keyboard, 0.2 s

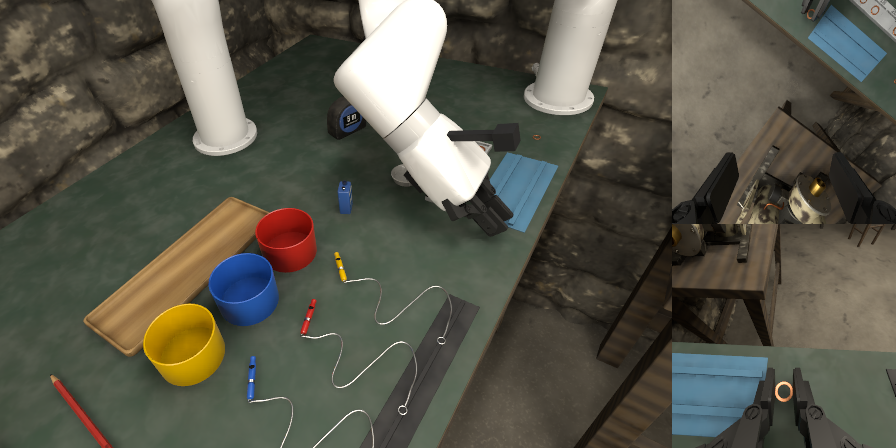R 177 433 454, 64 67 -38, -51 0 -86, 18. L 423 241 415, -15 99 -7, -5 7 100, 89. Camera 470, -6 69 72, 100 9 0

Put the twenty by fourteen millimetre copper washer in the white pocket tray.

R> d2 r11 w30 q1 x1
